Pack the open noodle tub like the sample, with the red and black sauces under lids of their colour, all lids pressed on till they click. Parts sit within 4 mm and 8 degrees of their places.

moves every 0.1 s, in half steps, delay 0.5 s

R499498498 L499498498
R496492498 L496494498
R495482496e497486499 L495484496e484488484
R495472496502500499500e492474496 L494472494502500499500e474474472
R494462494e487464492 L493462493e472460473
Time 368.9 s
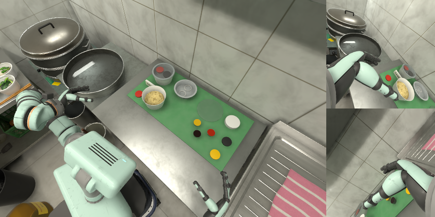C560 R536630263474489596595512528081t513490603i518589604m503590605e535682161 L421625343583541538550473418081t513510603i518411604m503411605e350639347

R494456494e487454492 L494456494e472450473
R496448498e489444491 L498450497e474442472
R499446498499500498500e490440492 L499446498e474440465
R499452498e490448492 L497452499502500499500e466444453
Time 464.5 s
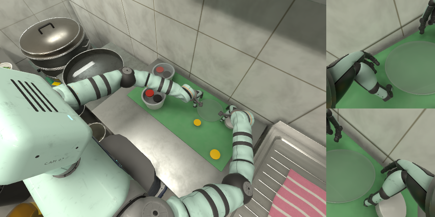C560 R584691351478597514553500585050t513496604i513580604m505536562e557638257 L550691372522597487448500415040t513496597i513425598m505463563e457625364

R494512500t500498497i500502497 L497512500
R493514501t500495498m500500501 L500516497
R490508504 L503510494
R488500505 L505500493
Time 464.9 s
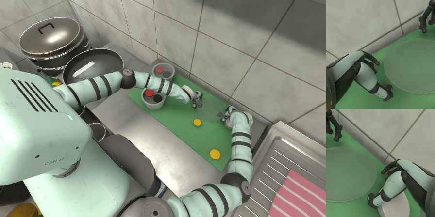C560 R584693351478597514553500585039t513504599i513575600m505536562e556639257 L550693372522597487448500415040t513496597i513425598m505463563e457626363

R488496505t500499500 L505498493
L506498495
R496490501 L504492496
R496482501 L502484496
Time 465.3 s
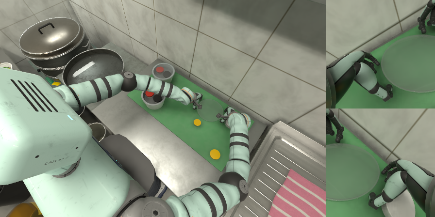C560 R583697352478597513552500585038t513505597i513574598m505536563e555640258 L550697372522597487448500415040t512496597i513425598m505463563e458629361

R496474501 L497474497t503500500
R494472500t502500500 L497470497
R494480500t503500500 L497478497
R494490500 Lt503500500
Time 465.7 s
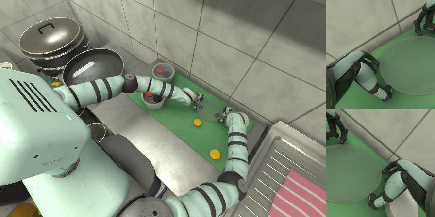C560 R582697353478597513553500585039t512504597i512575598m505536563e555641258 L552697371522597487448500415040t511497597i513425597m505463563e459629359

Lt504500500
Rt504500500
R493496501 L496494498i500500501
R481488503 L484488501499500499500
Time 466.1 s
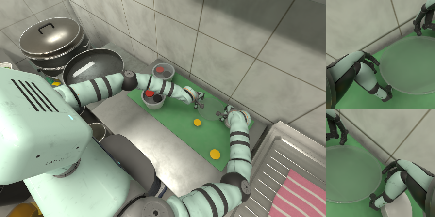C560 R582692353478597514553500585040t511504597i512575598m505536563e556639257 L552692371522597487448500415040t511497597i512425597m505463563e459627361

R466480504501502501500 L470480503
R450472507t504500500i501499500 L456472508497502497500t505500500i501500500e459480547
R437464511503504503500 L443464511496504496500e449474557
R427460512503504503500t505500501i501499501 L434458514497504497500e439474558
R423460513503504503500 L430458515497504497500e435474553
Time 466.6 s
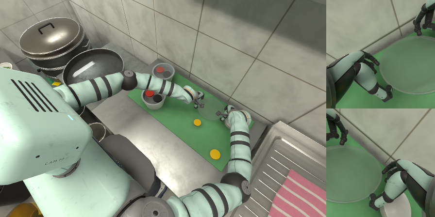C560 R582692353478597514553500585040t511504597i512575598m505536563e556639257 L552692371522597487448500415040t512497597i512425598m505463563e458627362

R421462514503504506500 L428462516496504496500e431474549
R419462514503504506500t505500500 L426462516496504496500
R413466514503504506500i501498500 L423466516494504497500
R409470515503506506500 L420470519496504498500t505500500i500501499
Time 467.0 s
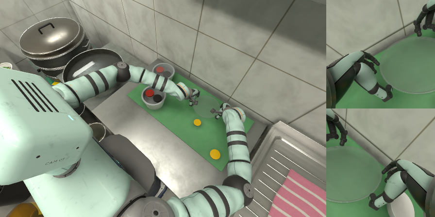C560 R573687354477596515554500584040t511504597i513575598m505536563e557638255 L543687373524596485446501416040t512496597i513425598m505463563e449623372

R407474517504506504500 L417472518497506497500
R407476517504504504500t504501499 L416474517496506496500
R406478515503504506500i501498499 L416478517494504497500t505499500
R406480515503506506500e477508540 L416482517494504497500i501502500e413472508
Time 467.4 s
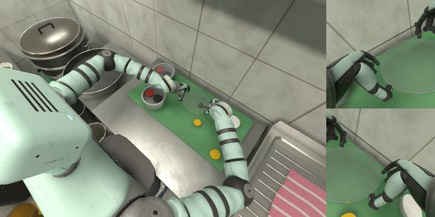C560 R557679357476595518557499582040t512503597i513576598m505536563e557638255 L527679377527595483444501418040t512496597i513424598m505463563e432617383

R409486515504504504500e475510541 L418486517496506496500e415472501
R410490514504504504500i501497500 L420490516496506496500
R410494514504506504500 L421494514494504497500i501503501
R413496514504504504500t503500500i501496500 L424496515496504498500
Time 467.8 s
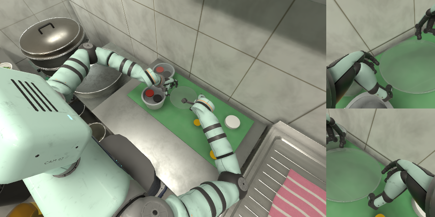C560 R537674360473594521560499580040t513503597i513576598m505536563e555640260 L509674381529594480440501420041t513497597i512424597m505463563e413612389

R420500513504504504500 L430500512496504498500i501504501
R429502511 L439500510497504497500
R444500507503502503500t503501500 L454498506497504497500
R463498504503502503500i502496501 L470498503
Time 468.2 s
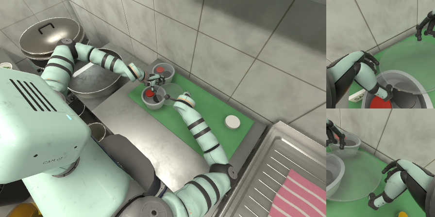C560 R518671363471593524563499578040t513504597i513576597m505536563e549643268 L490671385531592477437501422041t513496597i512424597m505463563e393607389

R480498502 L487498498i502504500
hold
R496498498
Ri502495500 Li502505500
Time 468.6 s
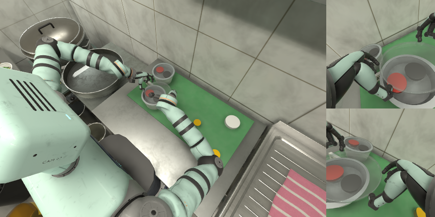C560 R501671366470591527566499575040t513503597i512576597m505536563e541647276 L474671389532591474435501424041t513497597i512424598m505463563e377602385

R494500497 L502498493
R494508497t502501500 L500506492
R496516496 L502514490
R496518496 L503518489t503499499
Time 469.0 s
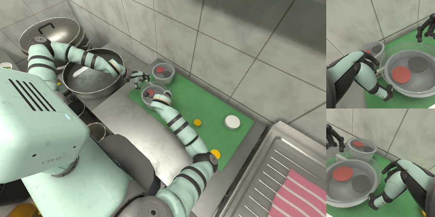C560 R497671367469591528567499575040t513503597i512576598m505536563e538649277 L470672390532591473434501425041t513497597i512424598m505463563e373601384

R496518496t502502500e499502499 L503516489t503498499
R494514497 L503510492
R496510498 L502508493t503498500
R496508498 L503508492
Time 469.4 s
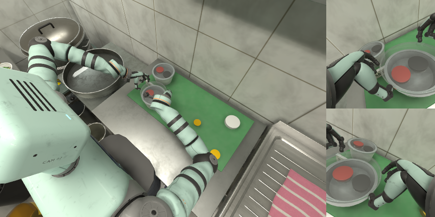C560 R496672366469591528566499575040t513503597i512575598m505536563e538649277 L470673390532591473434500425041t514497597i513424598m505463563e373602384

R496506498 L505506493i502505501
Li502505500
Ri502495501 Li502505500
Lt502497499
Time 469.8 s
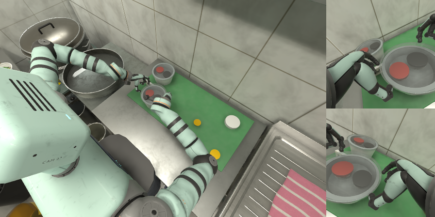C560 R496677366469591528567499575040t513503597i512575598m505536563e538650276 L470677389532591473434501425041t513497597i512424598m505463563e374605384

hold
R496498498 L502500493
R500500494 L499500499
R506500492 L494500503i501506501
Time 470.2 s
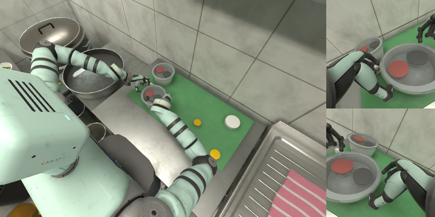C560 R496678366470591528567499575039t512504597i512575598m505536563e537651275 L470678389532591473434501425041t513497597i513425598m505463563e374606384

R509498489t501500500 L493498504
R511494488t499499500i501499500 L491494505t499500500i500501500
R506486492t498499500i499503499 L493484504t498502501i499496500
R500478500i498504499 L499476501
R492478510 L509478495i499496500
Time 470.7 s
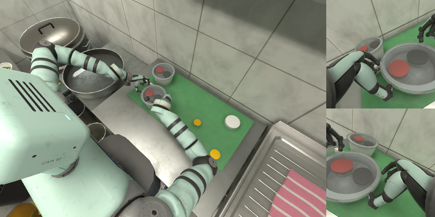C560 R497679365469591529567499575038t514505597i513573598m505536563e538651275 L469678390532591472434501425038t514496597i514427598m505463563e374606384

R487484515i499502500 L516486485
R481492517 L522492480e521502508
R479500516 L522498477
R487504509 L515504484
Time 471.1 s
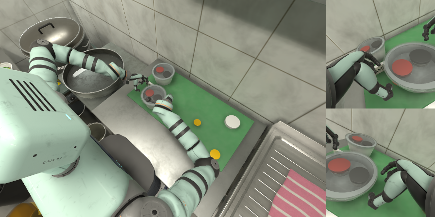C560 R498677364469591528566499575038t514504597i514572598m505536563e539651273 L468677391532591472434500425038t513496597i514428598m505463563e372604383

R494508503 L506508492
R496510498 L500508494
R499508496 L500508494
R500508497 L502510496
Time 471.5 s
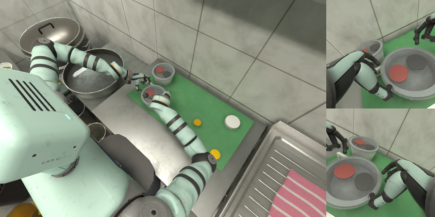C560 R495675368469591528566500575039t513504597i513575598m505536563e537650278 L472675389532591472434501425040t513496597i513425598m505463563e375603384

R501512499 L500512497t499501500
L500512497
Rt499498501
Rt498498501 Lt498502501i499502500
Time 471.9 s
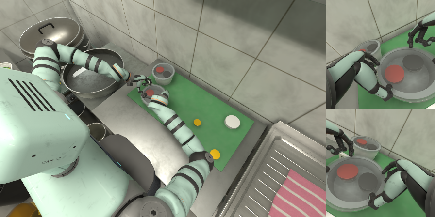C560 R493677369469591528566499575039t513504597i513575598m505536563e535650279 L473677387532591472434500425040t513496597i513425598m505463563e376605385

Ri499499500
R500506500t497495503i499501503 L501508499t498505503i499500503
R500494500t497493505i499503505 L501496499t497507505i498498505
R501478499t497493505i499504505e505490506 L499480499t497507506i498497506
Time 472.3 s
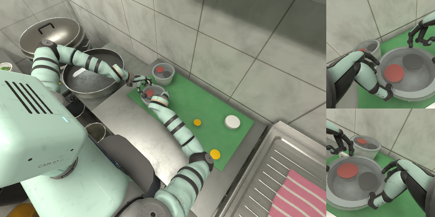C560 R493677369469591528566499575039t514505596i513576598m505536563e535650279 L473677387532591473434501425039t514495596i513424598m505463563e377606385

R509464489t497494503i499504503e516484499 L490466507i499496504
R521456476t500499501i500500501 L477456516t500500501i500499501
R535458461t501502500i500499500 L463456525t502498500i501500499
R543464453i501499499 L457462533t502498499
R537472461 L463472531i501500499
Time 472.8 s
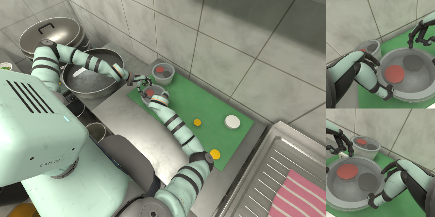C560 R494676369469591528566500575043t513501600i512578601m505536563e535650279 L473676387532591472434500425043t513499600i512424601m505463563e377605385

R527482476 L475482523
R515490489 L487492512
L497496503
hold
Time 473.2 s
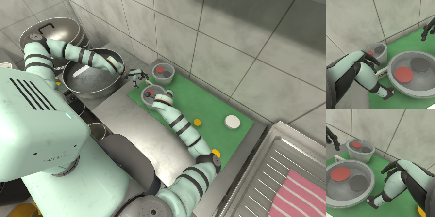C560 R500668364469591529566499575046t512499602i512579603m505536563e540648276 L467668393532591473434501425046t512501602i512421603m505463563e371598383

R499498496
hold
hold
R502498496 L500498494
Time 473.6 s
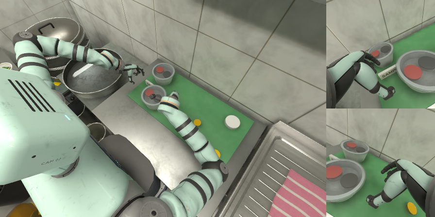C560 R505665359469591528566499575045t512500602i513579602m505536563e545646271 L462665397532591472434501425045t513500601i513421602m505463563e367593380

R503498494 L502498493
L503498494
hold
hold
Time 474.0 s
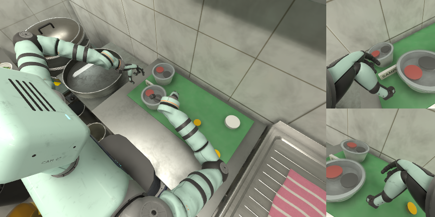C560 R504665359469591528566499575045t512500602i513579602m505536563e545646271 L462665397532591472434501425045t513500601i513421602m505463563e367593380

hold
R500498497
hold
hold
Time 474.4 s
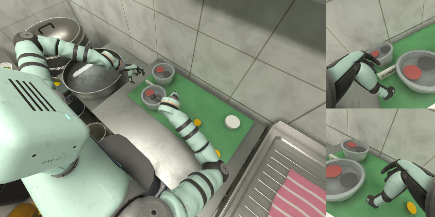C560 R505665359469591528566499575045t512500602i513579602m505536563e545646270 L462665397532591472434500425045t513500601i513421602m505463563e367593380

hold
hold
hold
hold
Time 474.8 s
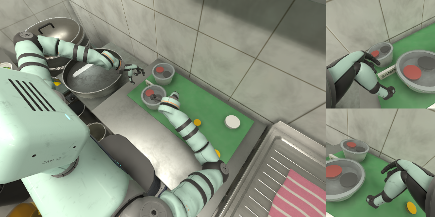C560 R505665359469591528566499575045t512500602i513579602m505536563e545646270 L462665397532591472434501425045t513500601i513421602m505463563e367593380

hold
hold
hold
hold
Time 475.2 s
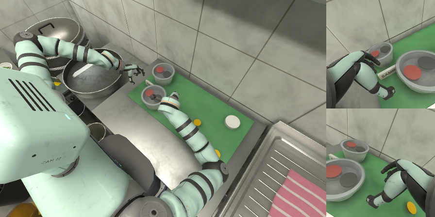C560 R505665359469591528566499575045t512500602i513579602m505536563e545646270 L462665397532591472434501425045t513500601i513421602m505463563e367593380

done
